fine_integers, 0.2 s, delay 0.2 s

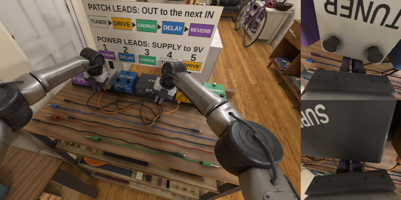R 670 83 53, 0 30 -95, 0 -95 -30, 9. L 671 403 55, 0 16 -99, 0 -99 -16, 10. Base. Camera 234 18 516, 66 16 -73, 23 -97 0
66973,8251,5294,-28372,-12,56,939,67058,40263,5540,-29789,28,-13,959,0,0,0

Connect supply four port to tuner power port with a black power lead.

67283,8250,5389,-28332,-52,-190,2471,67295,40260,5591,-29834,4,-224,2459,44,1,-4
